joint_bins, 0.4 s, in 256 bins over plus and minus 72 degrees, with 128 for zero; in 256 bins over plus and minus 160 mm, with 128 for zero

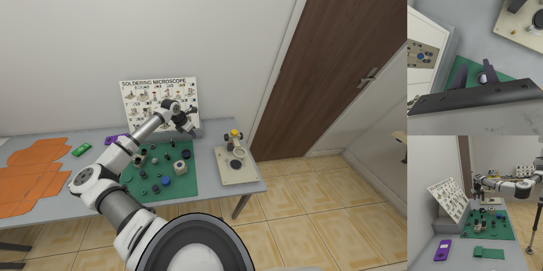R joints -56 79 83 99 90 78 13, 792 -15 140, 16 -36 -92, -82 -57 8, 36. Torso joints 634. Base. Camera 250 -11 677, 69 -9 -72, -13 -99 0

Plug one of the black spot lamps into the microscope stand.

127 132 131 126 132 128 180 84 128 128 128 128
